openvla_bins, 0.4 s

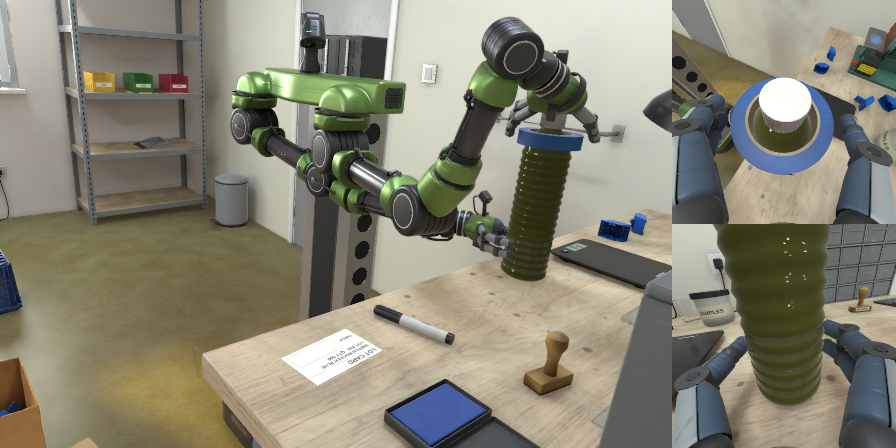R 378 42 1002, 47 28 -84, -88 10 -46, 78, tips 0 -47 145, 12 48 147, -12 48 147. L 397 -172 913, 31 34 89, 89 22 -40, 126, tips 0 73 146, 12 -71 146, -12 -71 147. Camera 550, 6 -94 -32

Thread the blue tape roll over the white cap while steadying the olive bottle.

128 128 128 128 128 128 128 128 128 128 128 128 128 128 128 128 131 79 111 131 128 126 255 128 128 128 128 128 128 128 128 128
